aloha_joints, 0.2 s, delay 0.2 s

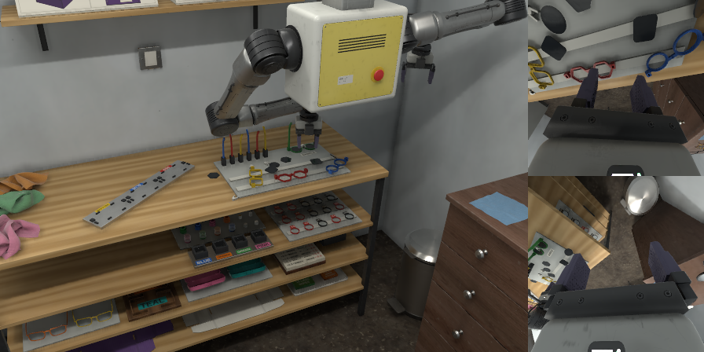R joints 53 111 -79 129 85 -64 56, 241 -520 306, 0 0 -100, -57 -82 0, 94. L joints 39 13 -93 118 39 -100 76, 231 -31 125, 0 0 -100, -43 -90 0, 52. Torso joints 498. Base. Camera -1198 810 959, 78 -36 -51, -42 -91 0
[0.685, 0.235, -1.620, 2.058, 0.680, -1.742, 1.321, 0.55, 0.923, 1.941, -1.373, 2.260, 1.480, -1.112, 0.972, 1.00, 0.498, 0.000, 0.000, 0.000]

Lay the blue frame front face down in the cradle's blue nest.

[0.719, 0.052, -1.743, 1.852, 0.693, -1.632, 1.063, 0.55, 0.923, 1.941, -1.374, 2.259, 1.481, -1.110, 0.971, 1.00, 0.499, 0.000, 0.000, 0.000]
